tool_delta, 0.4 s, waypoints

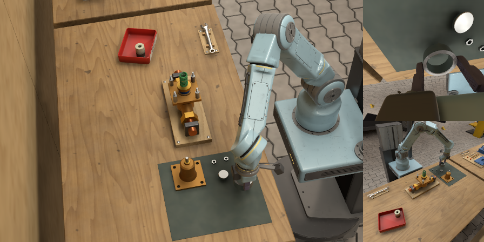R 124 1418 926, 0 100 0, -18 0 98, 59. Base. Camera 1480, -4 77 64, 100 5 0

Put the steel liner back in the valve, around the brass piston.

R524574424500500500491 B500500500
